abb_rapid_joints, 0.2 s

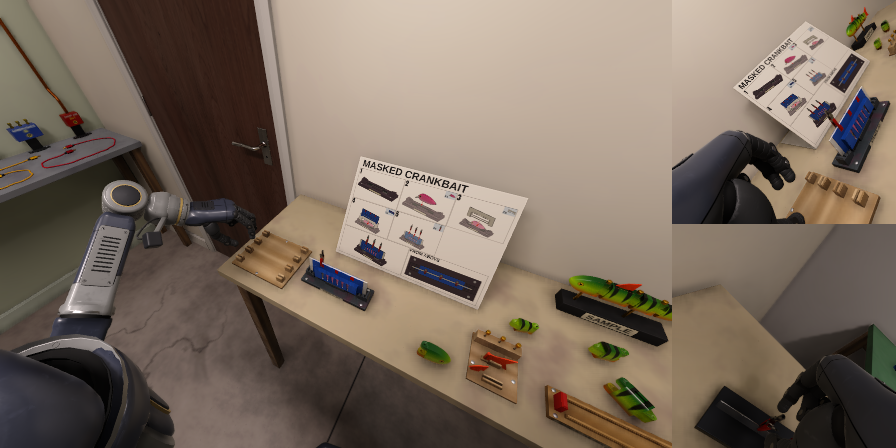R joints 81 79 -87 51 45 -70 70, 383 -754 78, 0 0 -100, -5 -100 0, 12, tips 15 28 124, 15 66 125, 6 44 74, -10 40 66, -21 39 59. L joints 77 55 -53 83 96 -86 -56, 482 360 163, 21 -26 -94, -61 72 -34, 30, tips 15 -24 124, 24 -69 125, 6 -70 125, -10 -40 66, -21 -39 60. Torso joints 586. Base. Camera 113 21 614, 71 19 -67, 26 -97 0
T_ROB_R: MoveAbsJ [81.4,78.8,-86.7,50.6,44.6,-69.9,69.9], vmax, fine, tool0;
T_ROB_R: g_MoveTo 12.0;
T_ROB_R: Set_thumb [14.8,27.7,124.1];
T_ROB_R: Set_index [15.4,65.9,125.0];
T_ROB_R: Set_middle [5.9,43.5,74.1];
T_ROB_R: Set_ring [-9.8,40.1,65.9];
T_ROB_R: Set_little [-21.5,38.6,59.2];
T_ROB_L: MoveAbsJ [76.8,54.5,-52.8,83.1,95.7,-85.6,-56.3], vmax, fine, tool0;
T_ROB_L: g_MoveTo 30.0;
T_ROB_L: Set_thumb [14.9,-24.3,124.0];
T_ROB_L: Set_index [23.8,-68.9,125.2];
T_ROB_L: Set_middle [6.2,-69.7,125.1];
T_ROB_L: Set_ring [-9.8,-40.1,66.0];
T_ROB_L: Set_little [-21.4,-39.0,59.5];
Set_torso [586.1];
Set_base [0.0,0.0,0.0];

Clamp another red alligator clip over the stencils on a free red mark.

T_ROB_R: MoveAbsJ [81.4,78.5,-86.8,50.6,44.4,-69.7,70.0], vmax, fine, tool0;
T_ROB_R: g_MoveTo 11.9;
T_ROB_R: Set_thumb [14.9,27.6,124.0];
T_ROB_R: Set_index [15.2,66.2,125.0];
T_ROB_R: Set_middle [5.8,43.5,74.0];
T_ROB_R: Set_ring [-9.9,40.0,65.8];
T_ROB_R: Set_little [-21.2,38.6,59.2];
T_ROB_L: Set_thumb [14.9,-24.5,124.0];
T_ROB_L: Set_index [23.8,-68.8,125.2];
T_ROB_L: Set_middle [6.2,-70.0,124.9];
T_ROB_L: Set_ring [-9.9,-40.1,66.0];
T_ROB_L: Set_little [-20.9,-38.8,59.2];
